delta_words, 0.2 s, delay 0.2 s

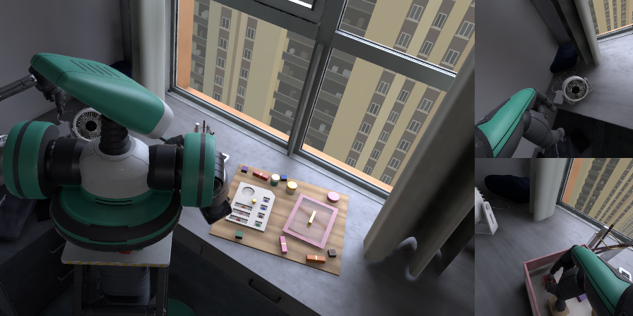R -173 1182 1272, -37 93 5, 18 2 98, 7, tips 15 31 125, 15 61 126, 7 45 64, -10 42 58, -21 41 52. L -511 904 1174, 1 100 0, 21 0 -98, 23, tips 15 -21 124, 15 -73 126, 7 -44 74, -10 -40 66, -22 -39 60. Base. Camera 2046, 8 67 74, 99 -13 0

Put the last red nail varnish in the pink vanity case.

R down 9 tipaway 0 close 7t501508498i501493498m500500500r500500500l500500500 L right 0 open 1t500500500i500500500m500500500r500500499l501500500 B500500500
